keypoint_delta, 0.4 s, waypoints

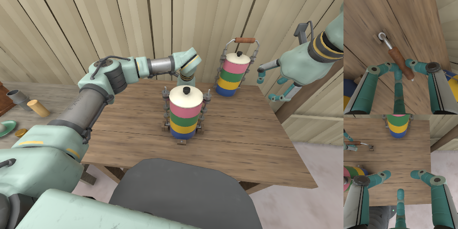R 313 231 326, 10 88 47, 82 20 -54, 51, tips 0 -33 147, 29 17 146, -29 17 146. L 71 433 542, 4 93 37, 10 -37 92, 13, tips 0 20 145, 6 -11 142, -6 -11 142. Base. Head 12 48. Camera 509, 0 75 66, 100 0 0

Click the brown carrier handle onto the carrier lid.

R500500500504501498496499502t500500500i499500500m500500500 L498350483499504488502494513t500475486i482518483m518517484 B500500500
